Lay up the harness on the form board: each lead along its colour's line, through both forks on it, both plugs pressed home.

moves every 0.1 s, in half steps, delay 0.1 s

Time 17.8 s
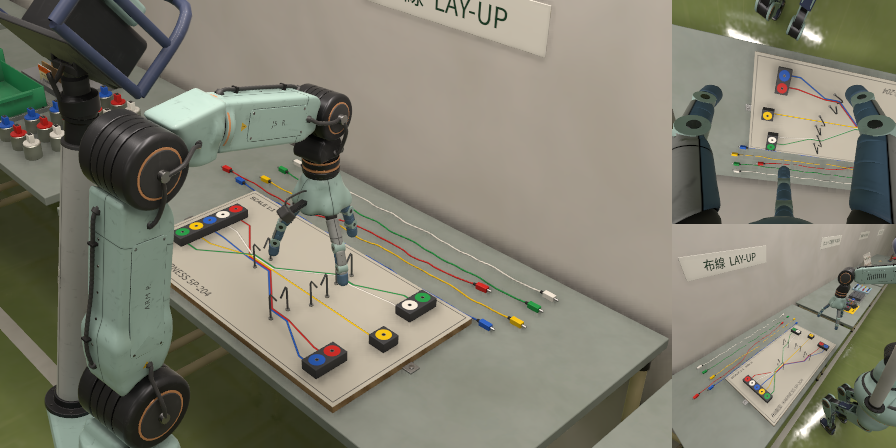C531 R492697555500600500460500592142t500418647i571541647m429541647e438620490

hold
R500496500
R500482500e500484500
R500466500e498466501
R503454500e498458501
R503450500e497458500
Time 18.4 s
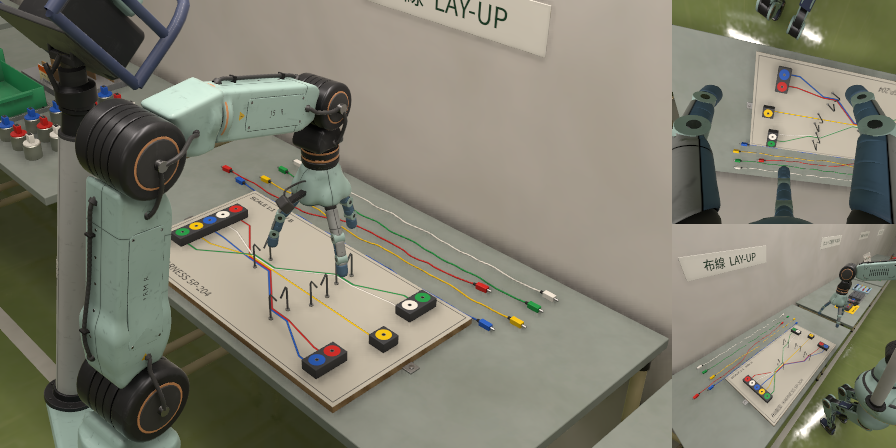C531 R492691555500600500460500592142t500418647i571541647m429541647e438617490

R500452500e497458500
R500456500e498458501
R501458502500500500500e498458501
R501458502e498456501
R500462500e498454501
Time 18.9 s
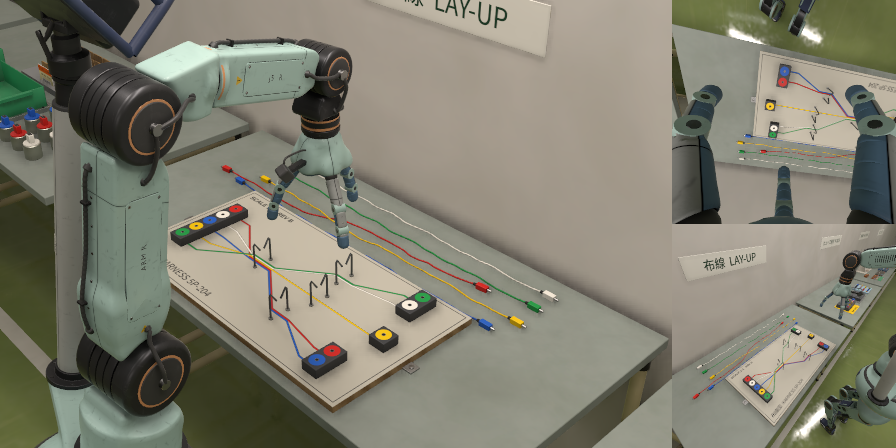C531 R492678555500600500460500592142t500418647i571541647m429541647e438605490

R500472500e500454503
R499486498e501464504
hold
R497504500
hold
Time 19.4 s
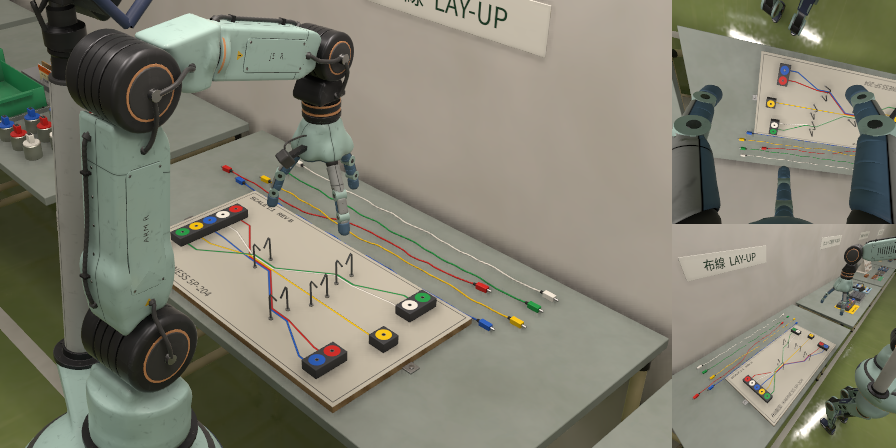C531 R493674555500600500460500592142t500418647i571541647m429541647e438595490

hold
hold
R503498500 B500501501
B501504502
B502508505
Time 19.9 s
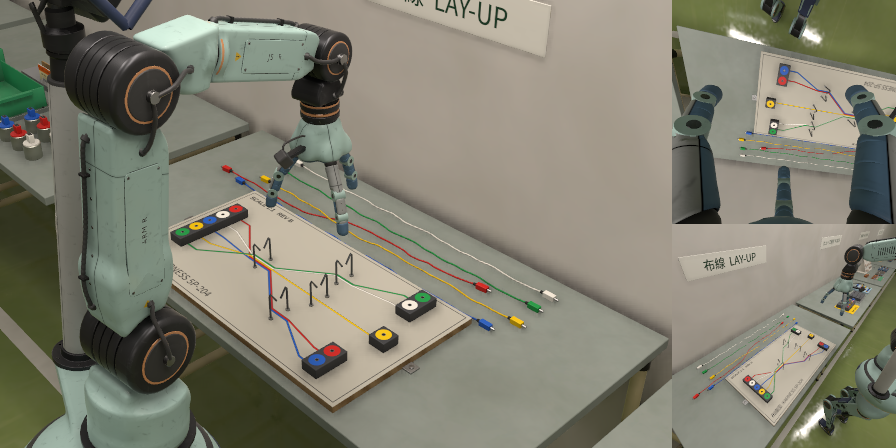C531 R492674556500600500460500592142t500418647i571541647m429541647e438595490

B503512507
B503515510
B504519512
B505523514
B506526516
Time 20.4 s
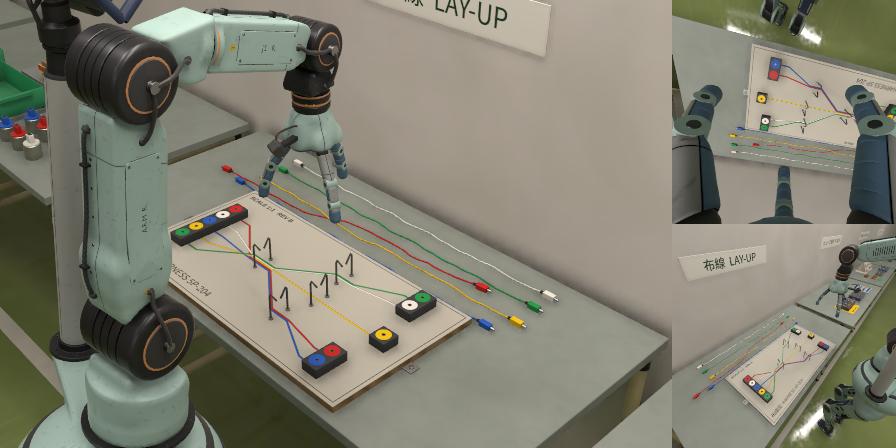C531 R488673565500600500457500590142t500418647i571541647m429541647e436595498

B506529518
B506531520
B507533521
B507536522
B507537523
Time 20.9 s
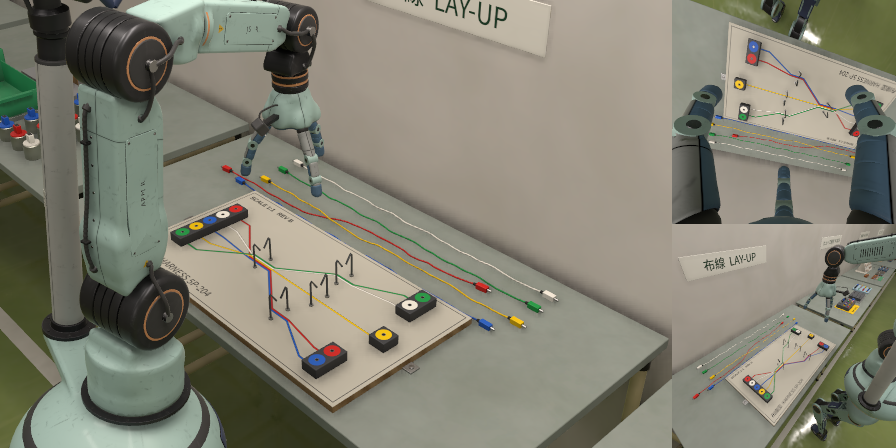C531 R479673586500600500450500587142t500418647i571541647m429541647e432595514

B508537523
B508538524
B508537524
B507537524
B507537523
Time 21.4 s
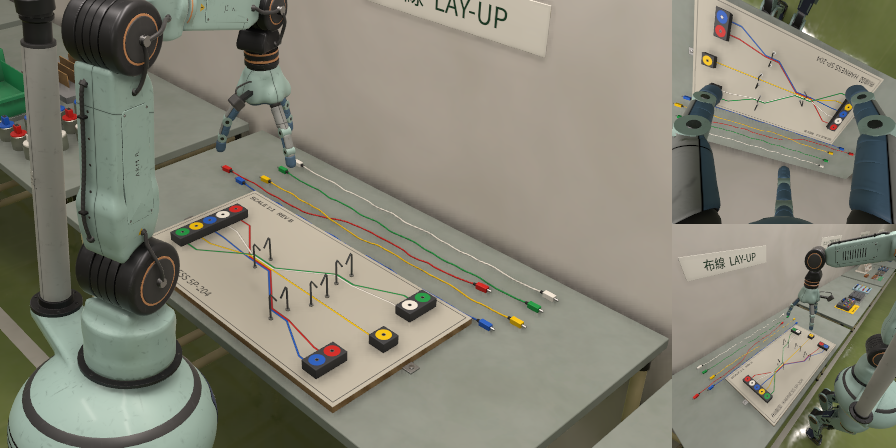C531 R466673608500600500443500582142t500418647i571541647m429541647e426595534

B507536522
B507533521
B507531520
B506529518
B506527516
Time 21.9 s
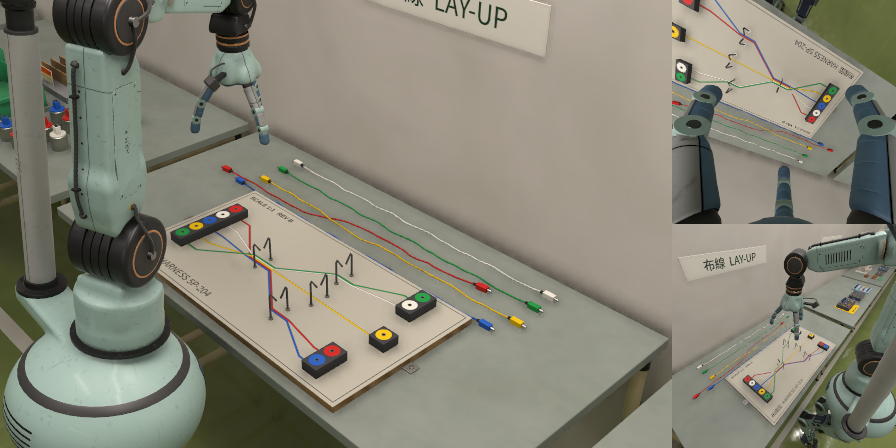C531 R451673631500600500436500577142t500418647i571541647m429541647e418595552

B505523514
B504520513
B503516511
B503513508
B502509505
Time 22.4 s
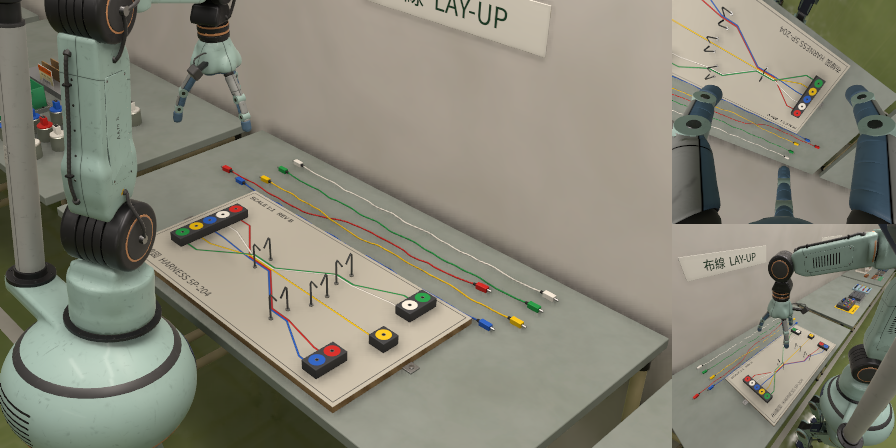C531 R441673643500600500432500574142t500418647i571541647m429541647e412595563

B501505503
hold
hold
hold
hold
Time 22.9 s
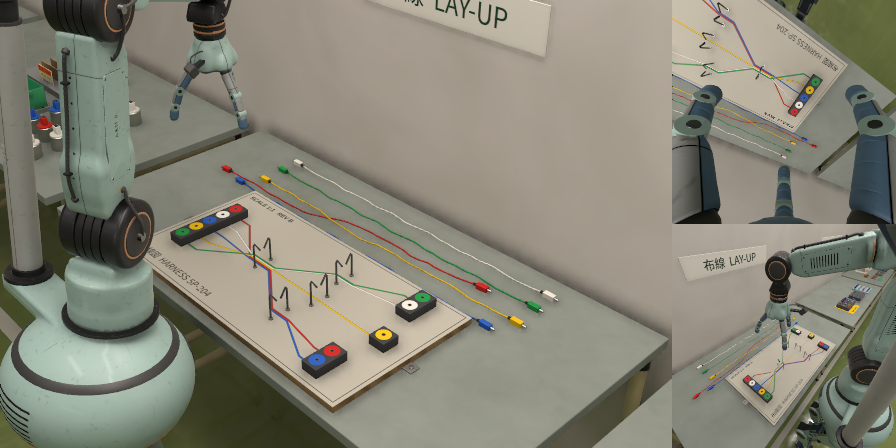C531 R440673645500600500432500573142t500418647i571541647m429541647e410595566

hold
R499502506500504500500t500511500i491495500m509495500
R501504512500510500500t500512500i490494500m510494500
R500508523499518498500t500511500i491495500m509495500
R498514534497528500500t500507499i491495499m509495499
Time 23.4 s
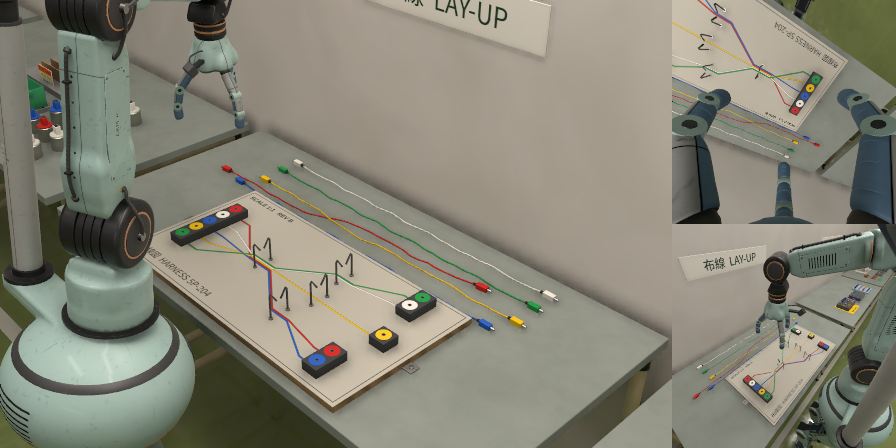C531 R440674647500600500436500577127t500429647i562536647m438536647e411596567

R499518546497538500500t500506500i491495500m509495500
R501520554497546500500t500505500i491495500m509495500
R500522560497552500500t500506500i490494500m510494500
R499522561499552498500t500507500i490494500m510494500
R499526558499552498500t500508500i490494500m510494500
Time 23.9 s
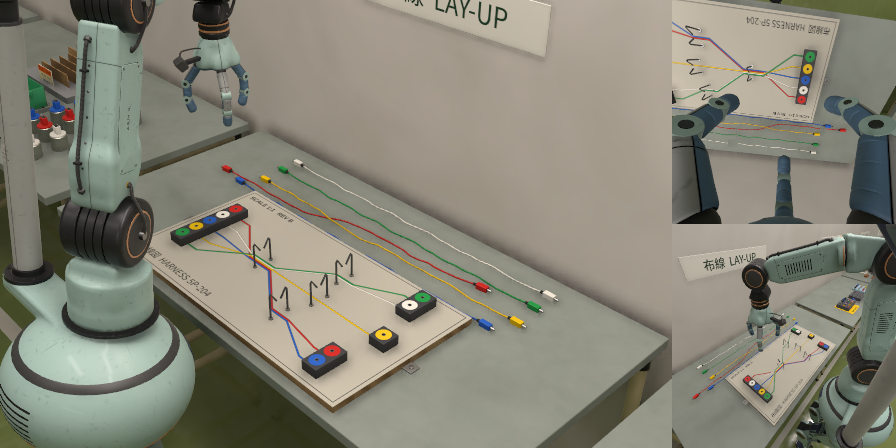C531 R439679661500600496472504596101t500438647i549528647m451528647e415598581

R499532558497554500500t500508500i490494500m510494500
R500536556498554501500t500508500i490494500m510494500
R502540552498554501500t500508500i490494500m510494500
R502544546498554501500t500508500i489494500m511494500
R500548543498554501500t500511500i489494500m511494500
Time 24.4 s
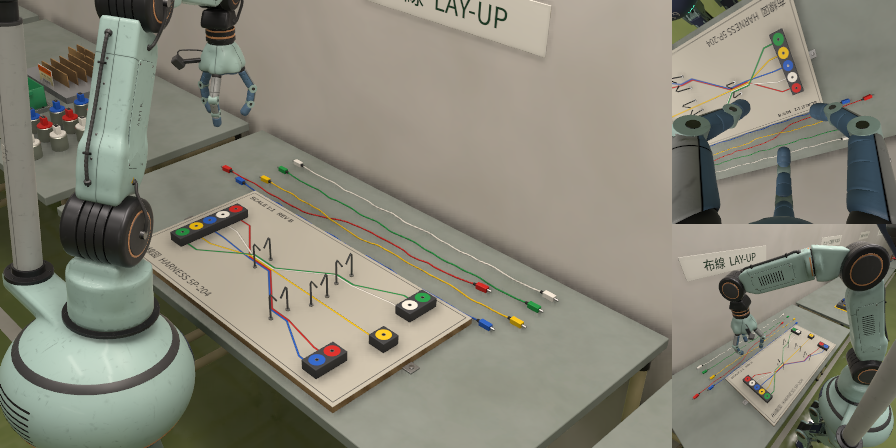C531 R439689676498600493523507597070t500450647i535520647m465520647e419603598

R500552540498554501500t500512500i489494500m511494500
R501552537498552501500t500512500i489494500m511494500
R502550539498552501500t500512500i495497500m505497500
R500552540497554502500t500513500i495497500m505497500
R500554540498552504500t500513500
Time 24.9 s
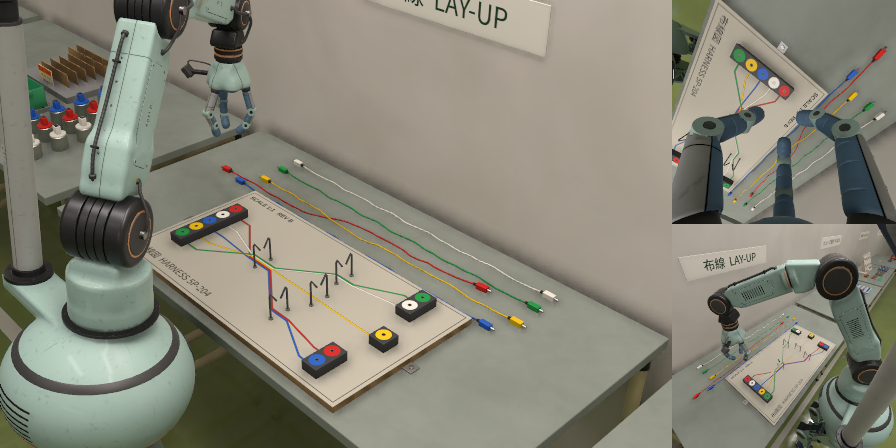C531 R439703687493599493568510573038t500468647i521512647m479512647e423611611

R501554537500552503500t500504498i492495497m508495497
R501552537500554503500t500513494i480488489m520488489
R500552540500554503500t500502500i501500500m499500500
R499552538500552503500t500501502i505503503m495503503
R500552540501552502500m490506505
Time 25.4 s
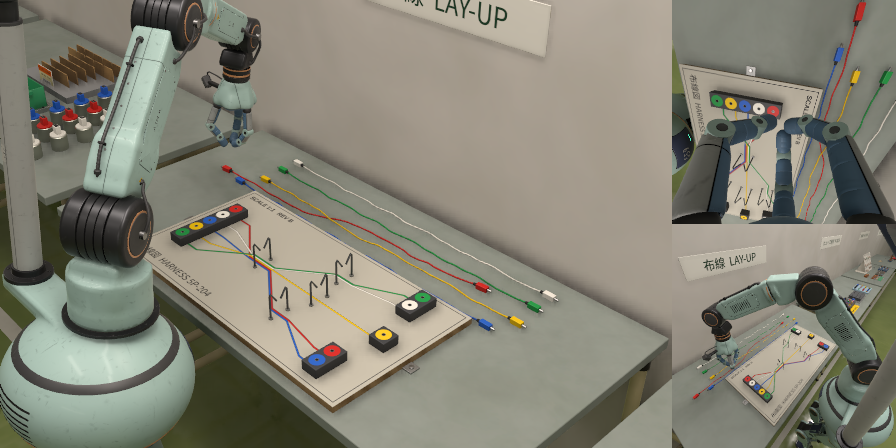C531 R439717698487599495594514531013t500481645i510506643m489506643e426621623

R500552540502554503500i505503502
R500550540501554504500
R501548542501552504500
R501548542502552503500
R500548543502554503500
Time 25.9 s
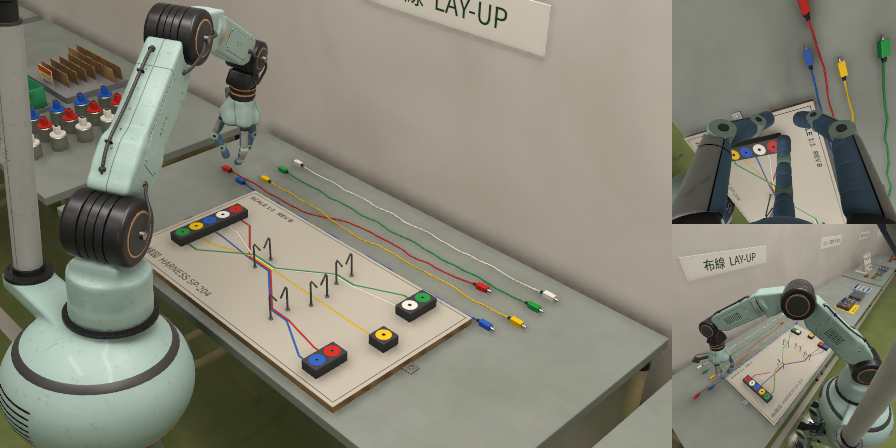C531 R438731710484599503597517482026t500479647i518510647m482510647e429631632

R498546544502552503500
R499544546504552502500
R500542543504550502500
R498536534502540503500
R499528526501532502500
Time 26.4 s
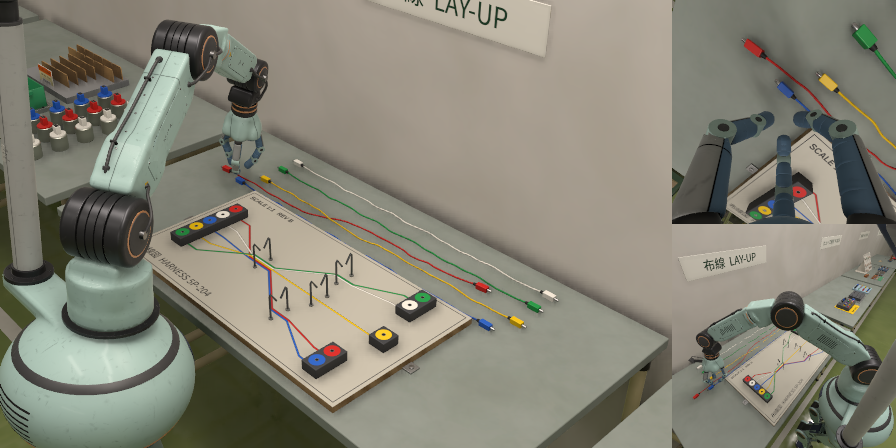C531 R438743722485598512577520439026t500479647i518510647m482510647e430641639

R501518517501522502500
R500510510501512502500
R501504504502506499500
R500502503
hold
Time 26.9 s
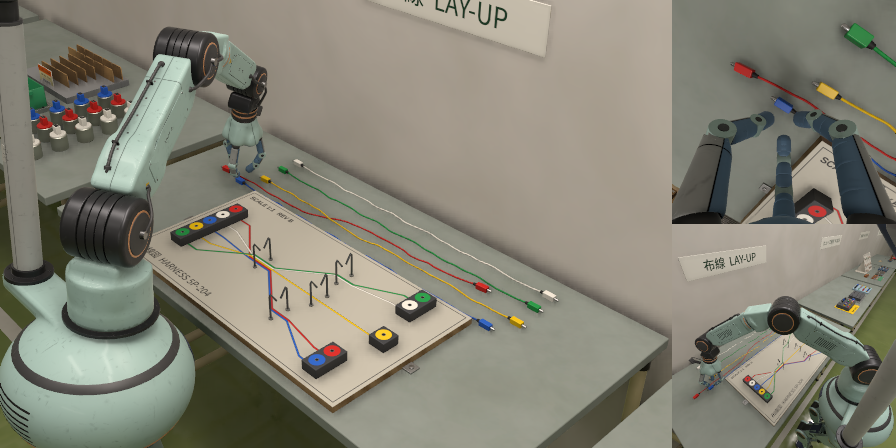C531 R438747725486598515566521428026t500479647i518510647m482510647e429645642

hold
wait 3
R501508502
R502516506
R504526509
R504534509
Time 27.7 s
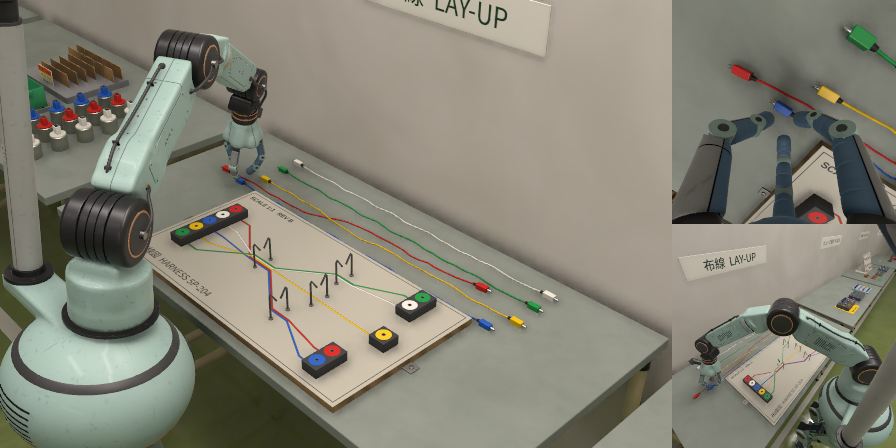C531 R438750726486598515567521428026t500479647i518510647m482510647e430647642

R503530508501502502500
R501522504
R498514504500500500500
R494508505
R492506506
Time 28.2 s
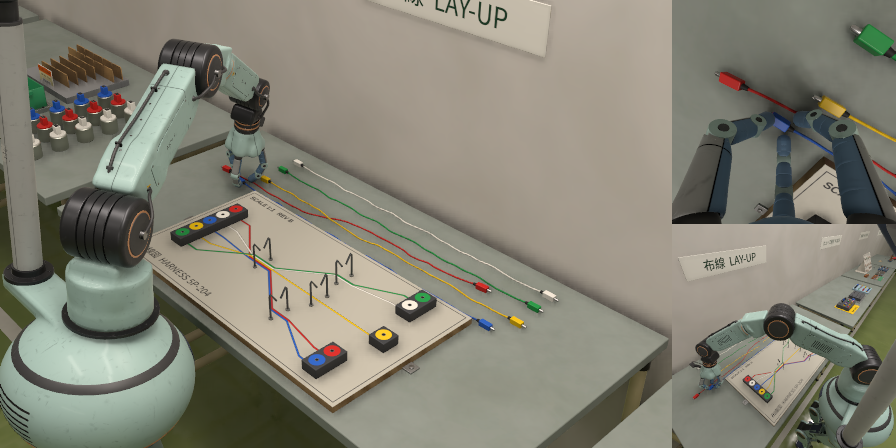C531 R438756728486598516566521428025t500480646i518510647m482510647e430652645

R493506508
hold
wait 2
Ri496497500m504498500
hold
Ri496497500m504498500
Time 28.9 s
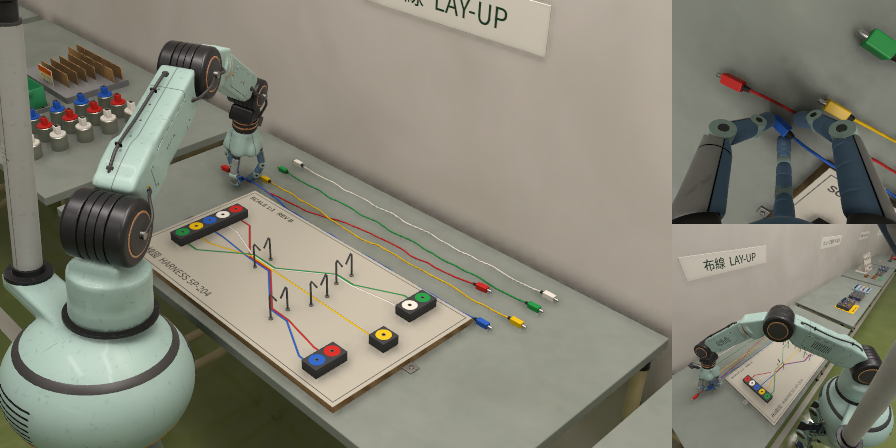C531 R437756729486598516566521428024t500480646i518510647m483510647e430653645

Ri495498500m504498500
Ri495498500m504498500
Ri495498500m502499500
Ri499499499
Rt500504499i494496497m507496497
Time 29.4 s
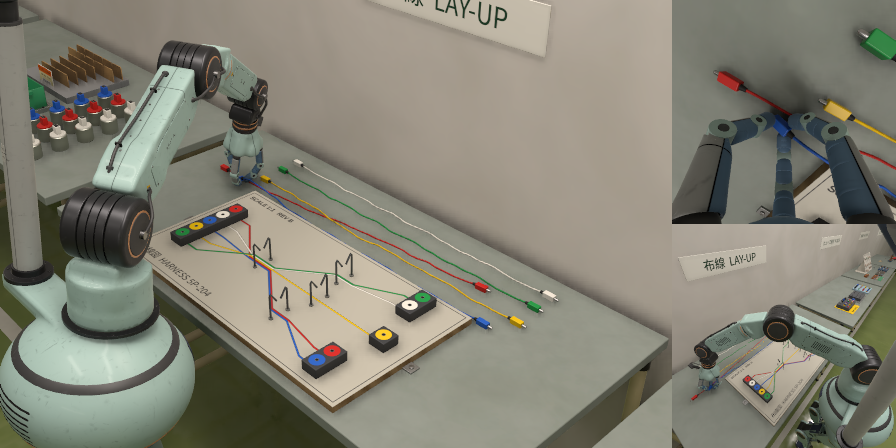C531 R437756729486598516566521428017t500480646i512507647m486508647e430653645

Rt500506498i492496495m509495495
Ri492496496
R500500500
R500494500t500505498i491495495m509495495
R500482500t500506498i490495495m510495495
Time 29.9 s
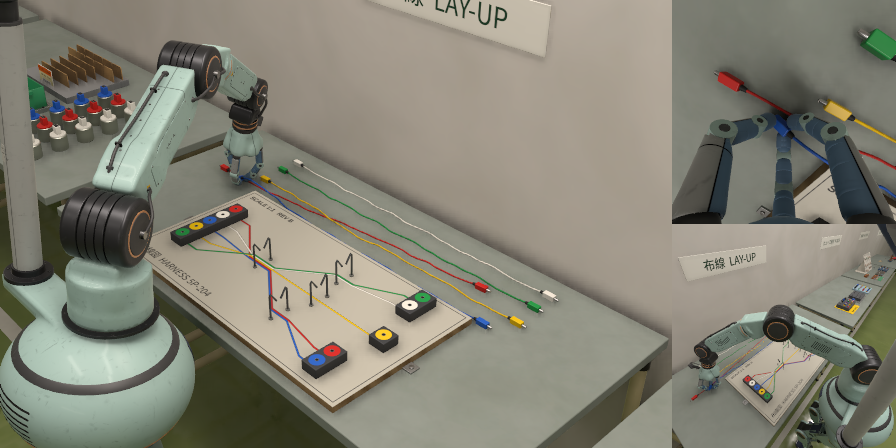C531 R437756729486598516566521428015t500481646i512506646m488507646e430653645

R499470498t500506497i489495494m511494494
R499470498t500506498i488495494m513495494
R500478500i487495493m514494493
R500484503t500506497i485495492m515494492
Rt500506497
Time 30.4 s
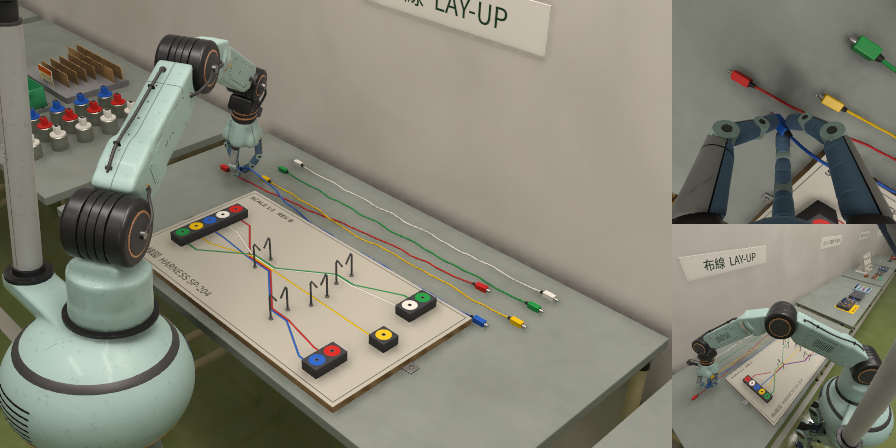C531 R437749729486598516566521428011t500484645i511504646m488505646e429650644

hold
Rt500505498
Ri484495492m515495492
hold
Ri484496492m516495492
R501498494499500498500t500509496i480493488m521492488
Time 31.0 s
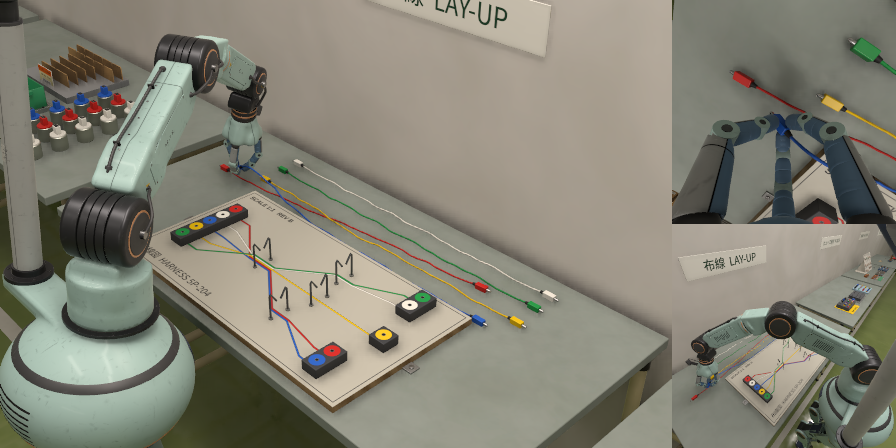C531 R437749729486598515566521428011t500485645i511504646m488505646e429650644

R503494488496502498500t500510495i478493486m522492486
R506488475491502494500
R510480457487504490500m522492486
R514470439482506486500t500508496i478493486
R516462422475506481500i477493486m523492486
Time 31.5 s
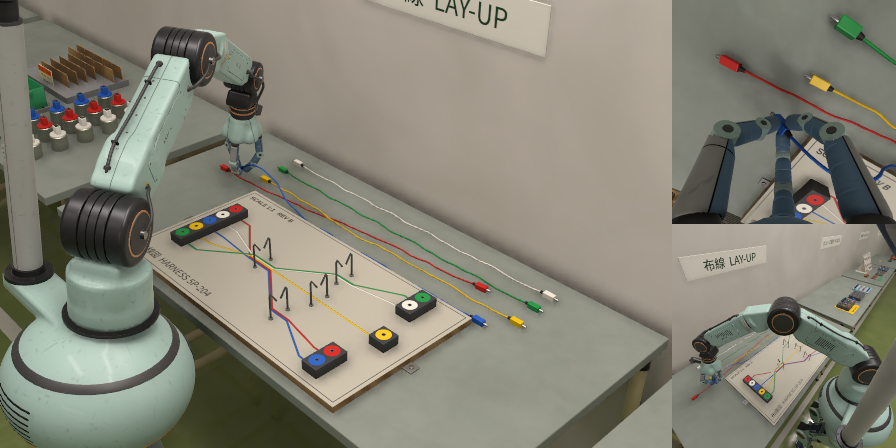C531 R439745722492599508565512425009t500486644i511504646m489505646e428645642

R517458414471508479500m523493486
R518458411470510477500
R510460407467510477500i477494486
R495464404465510477500
R471474409465510477500t500507497m523493486
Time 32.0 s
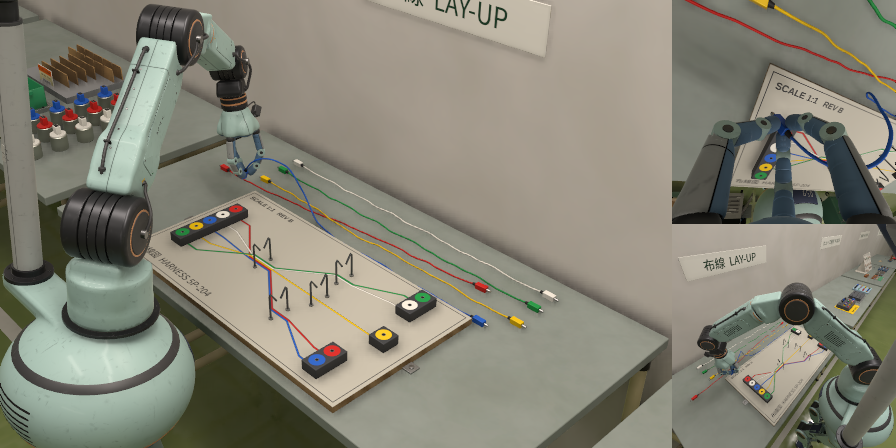C531 R444734697512598482558479421009t500487644i511505646m489505646e425632634

R450486418466510478500
R432494424464508479500i477495486m523494486
R424502432465508481500
R433518445474508485500t500506497
R455538464483506491500
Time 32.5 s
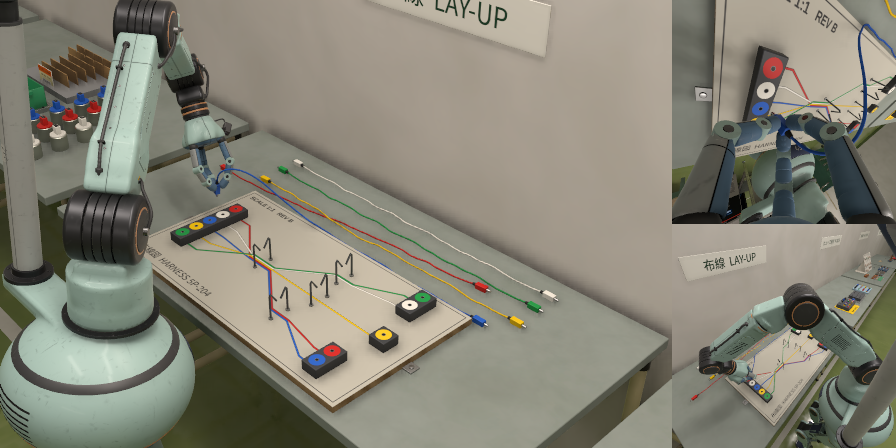C531 R429732675528584454544446428009t500487644i511505646m489506646e414628633

R478540481489504496500
R492530493
R499518498
R500510500t500505498
Ri476495486
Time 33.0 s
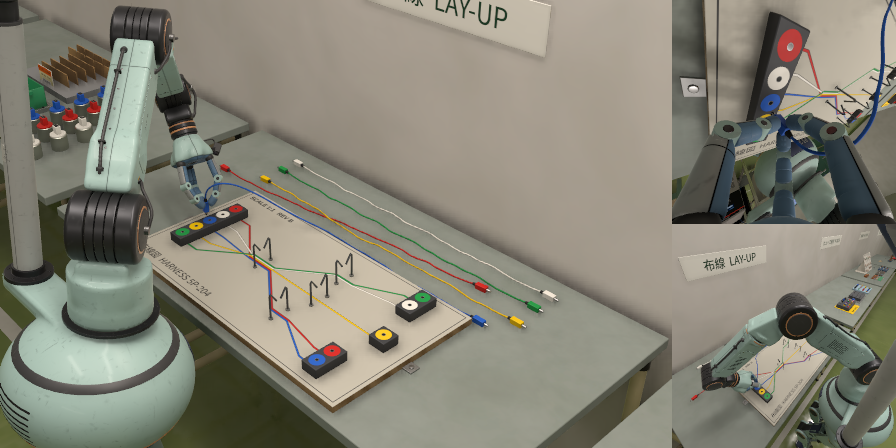C531 R425740671530580447540440431009t500487644i511505646m489506646e411634638

hold
R500500500
Rt500505498m524494486
hold
Rt500504498
hold
R501502502499498498500m524494485
R505506504498498497500i476496485
R506508505496500495500
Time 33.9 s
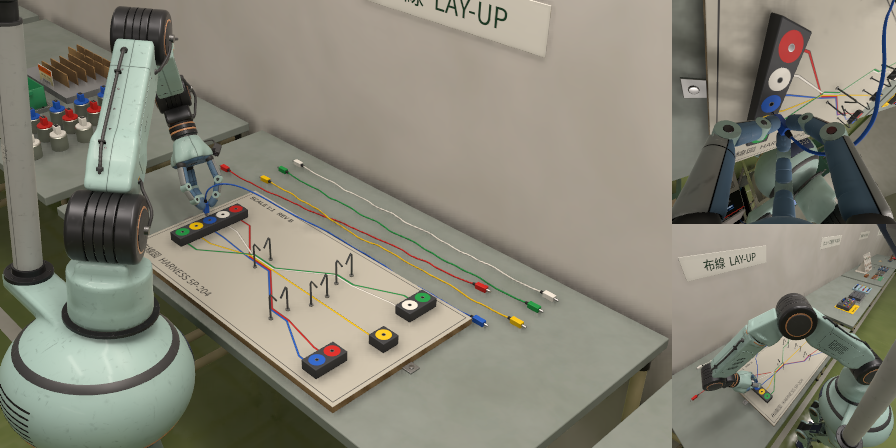C531 R425740671530579447540439431009t500486644i511505646m489506646e411634638

R505510504498500497500
R503512500499498498500i475496485
R502512496t500503499
R500510497
R500508500m525495485
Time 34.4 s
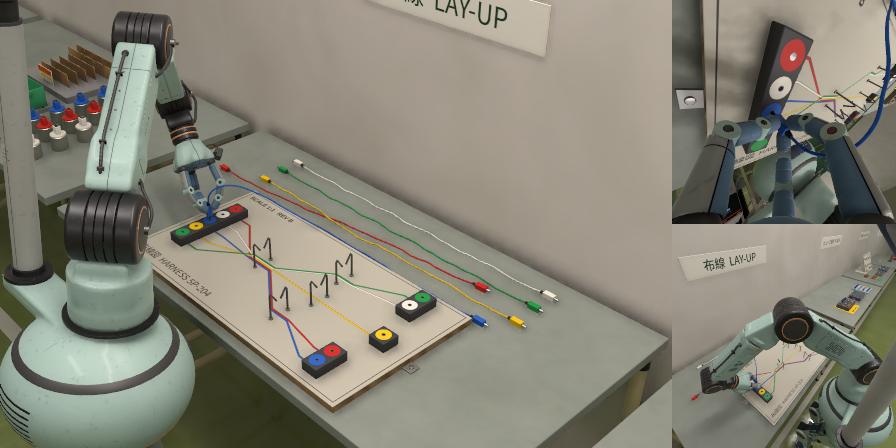C531 R426743671533578446539437433009t500486644i511505646m489506646e410637640

R500508500
Rt500502499
hold
hold
R500510500
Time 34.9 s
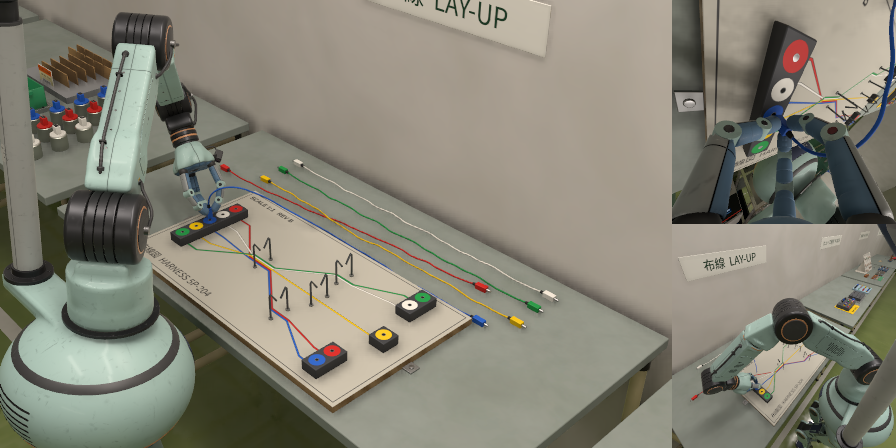C531 R426744671533578446539437433009t500487644i511506646m489507646e410637641

R500516500
R500520500t500501500
R500520500
R501518502t500507496i480486487m519485487
hold
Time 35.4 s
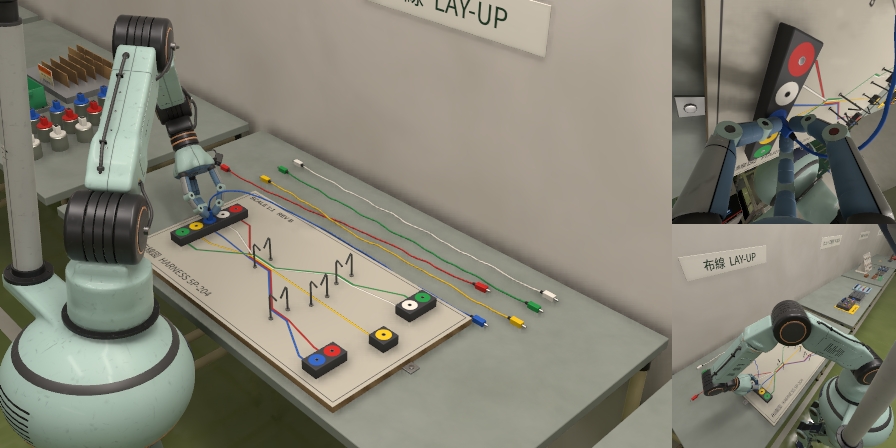C531 R426746671533578446539437433011t500489643i510509646m489510646e410639642

Rm520486487
Ri481489487m521489487
Rt500504498i481490488m521490487
hold
Ri480491488
R502504499
R500500497
R502498499m522491487
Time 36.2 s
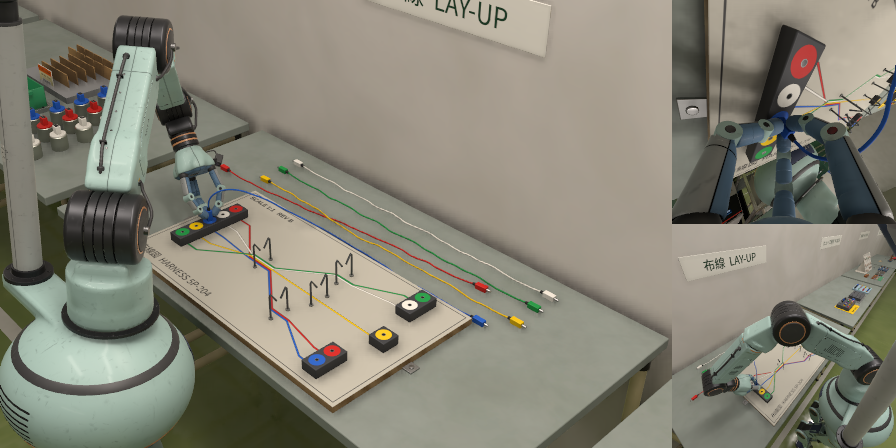C531 R426746672533578446539437433007t500491642i510506646m488506646e410639642

R502496499i480492488
R502496499t500506497i480493488m522493487
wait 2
Rt500503499i489497495m512497495
Rt500499500i499500500m500499500
Rt500498500i502501500m498501500
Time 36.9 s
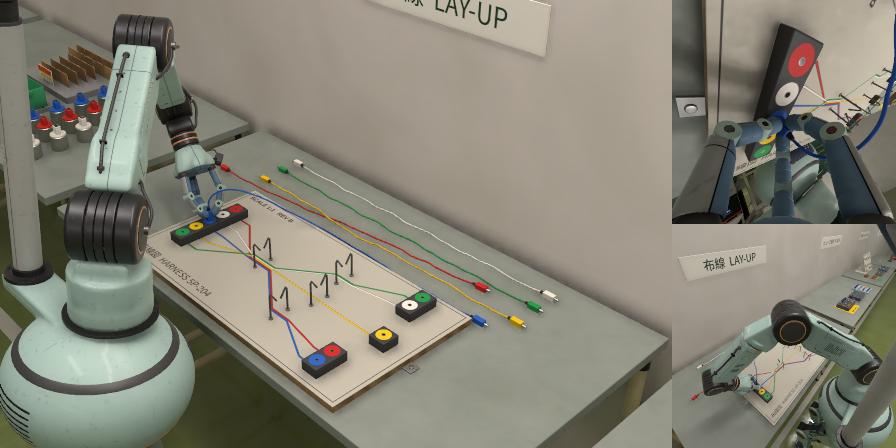C531 R426746671533578446539437433008t500489643i511504646m488505646e410639641

Rt500496500i503502500m497502500
Rm498502499
hold
Ri503502500m497502500
Rt500498502i504503500m497503500
R497496502t500497503i504504501m498503501
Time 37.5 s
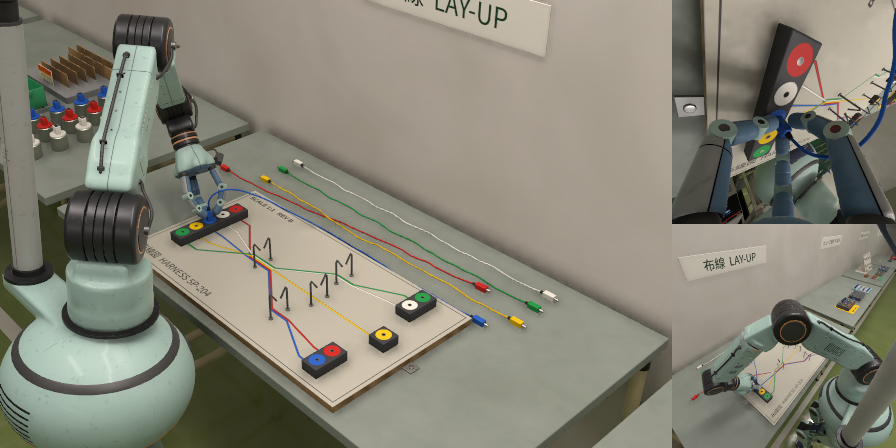C531 R427745671533578446539437433016t500484643i514506646m484507646e410638641

R494488509t500496503
R489474518i501502500
R483458528t500498501m500501500
R486436528500498500500
R493416523500494500500t500499500
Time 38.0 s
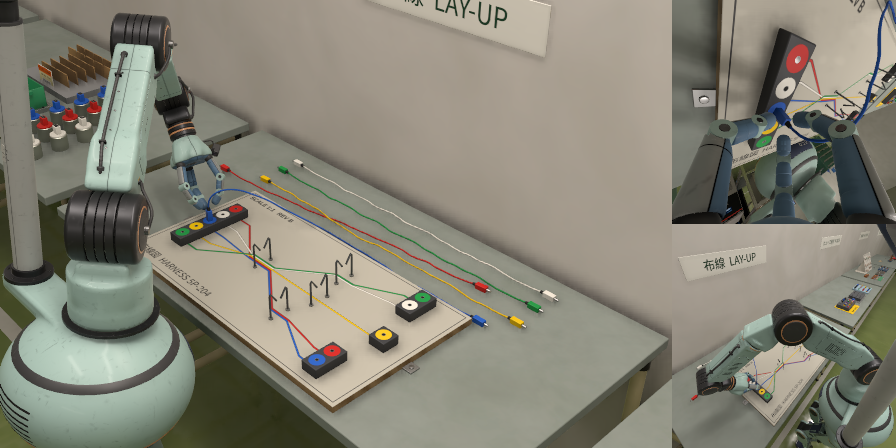C531 R424740675533578447539437433024t500480646i518510646m482510647e409638641

R517418502502480503500
R548434474508460507500
R574452449510446510500
R588456438510438513500
R592466435508436514500
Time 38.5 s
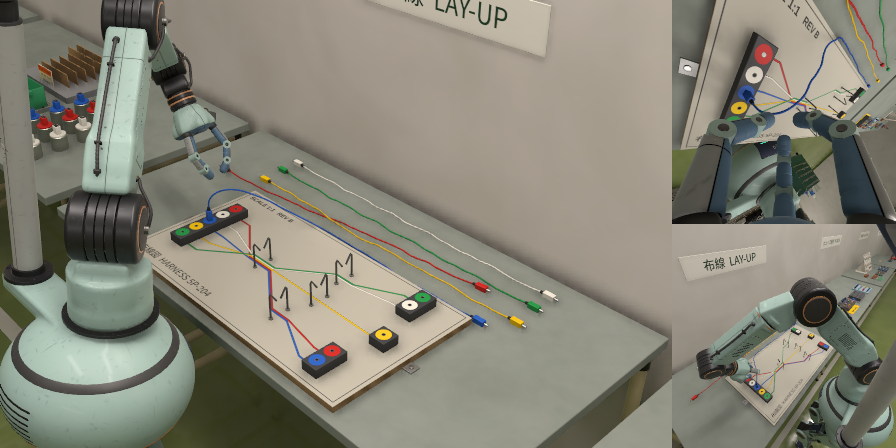C531 R431722674540581458556442441025t500479646i518510646m482510647e411620626

R595478433505434516500
R599490432502434516500
R599500432501434517500
R599508432501434517500
R602510433499436516500
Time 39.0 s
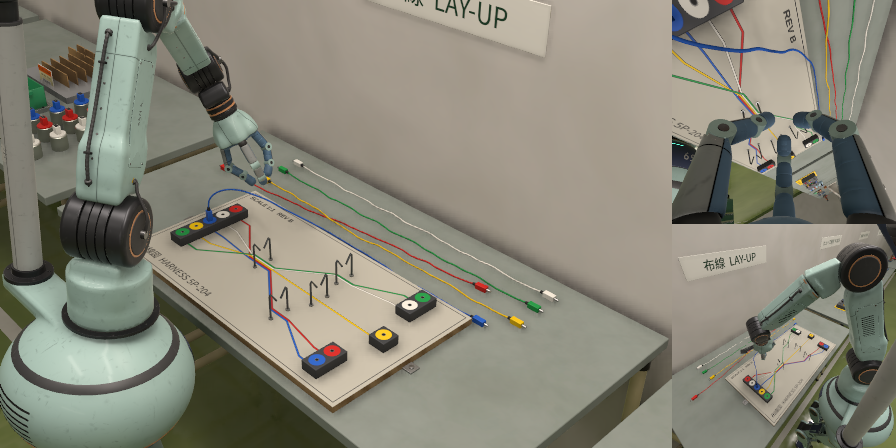C531 R460717655542590492590457490025t500479646i518510646m482511647e420603597

R596510437498440514500
R586508445497446512500
R582506450497448512500
R580508450496448511500
R583510447493448510500
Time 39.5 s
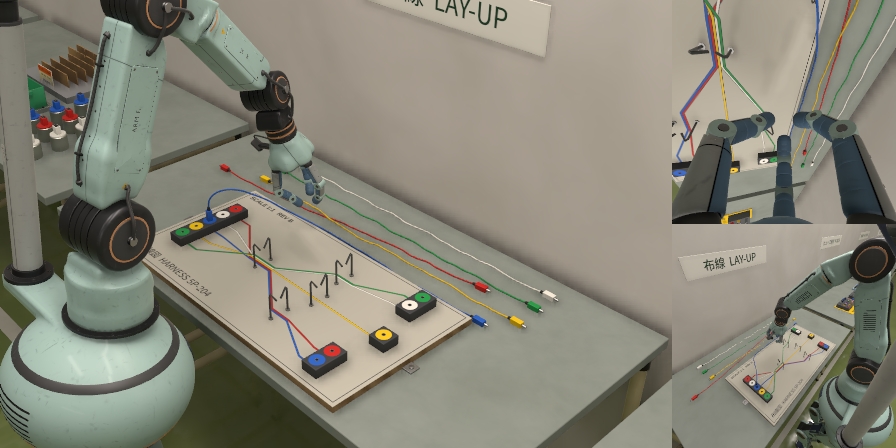C531 R485720640527596510587471540025t500479646i518510646m482511647e426601586

R584510446490446510500
R592512440486438508500
R600514437485434506500
R602514435482434506500
R602514435481434505500
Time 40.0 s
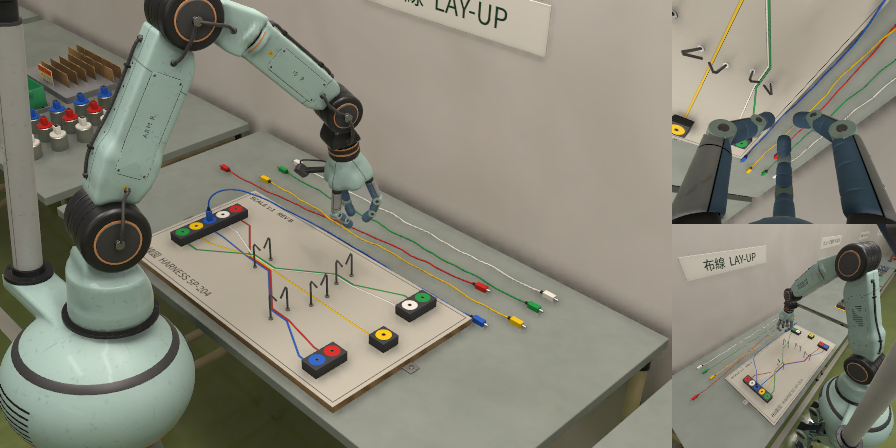C531 R509723625511599511556485582025t500479646i518510646m482511647e443607586

R600514437481434505500
R597516436481434505500
R596522437482434503500
R595532440481434502500
R588546443480434497500
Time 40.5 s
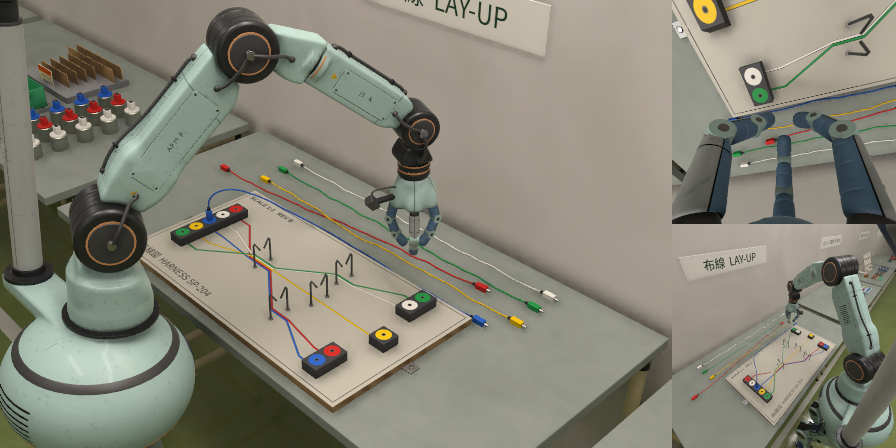C531 R534726609502600500503500600025t500479646i518510646m482511647e464621586

R577558452482436493500
R561560461484444492500
R550556470487452492500
R539546478491462494500
R528534484494472495500
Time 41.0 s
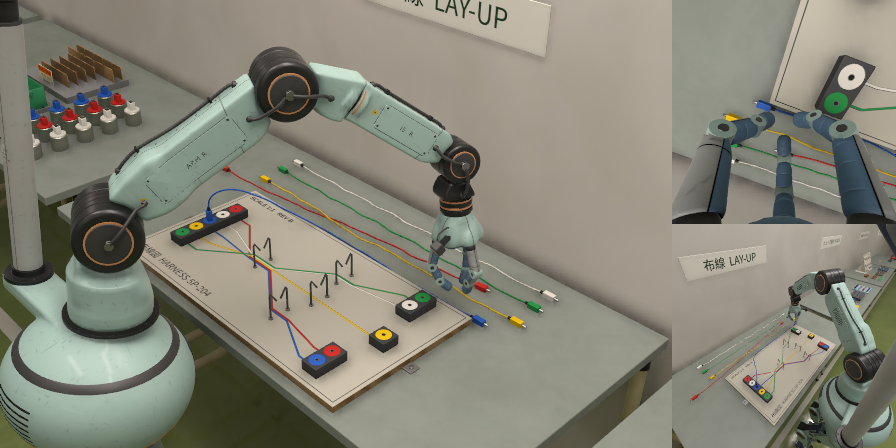C531 R557741594509599487445516582025t500479646i518510646m482511647e479637585

R517522489496482495500
R509512496498490497500
R504506499
R502502499
R500500500499500498500
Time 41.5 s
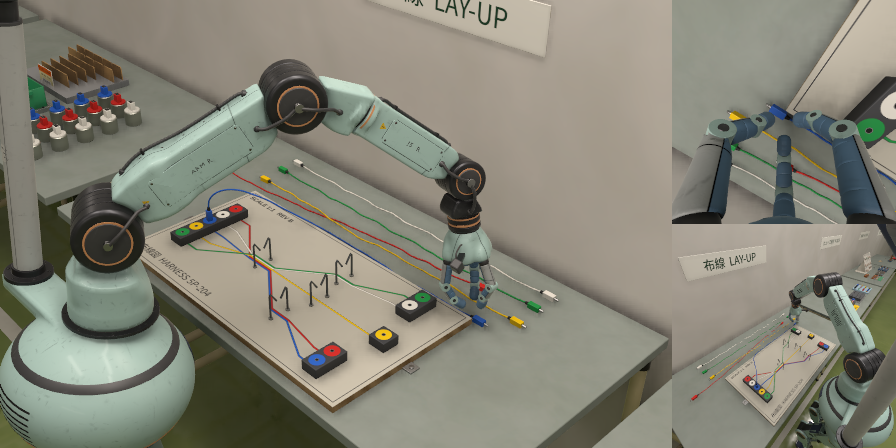C531 R562747591514598485434520572025t500479646i518510646m482511647e481641584

hold
hold
hold
hold
R500502500502500503500
R500502503508500507500
